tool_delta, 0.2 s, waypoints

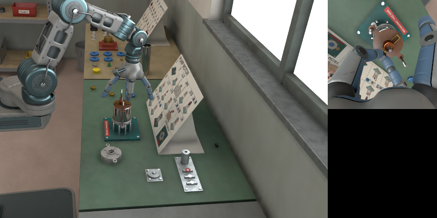R -88 748 1374, -7 100 -1, -17 -1 98, 3, tips 0 -11 157, 98 0 155, 0 12 157, -98 0 155. Base. Camera 919, 4 50 86, 100 -8 0

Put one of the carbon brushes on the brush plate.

R499500511500508499497t500507497i500500500m500489494r500500500 B500500500
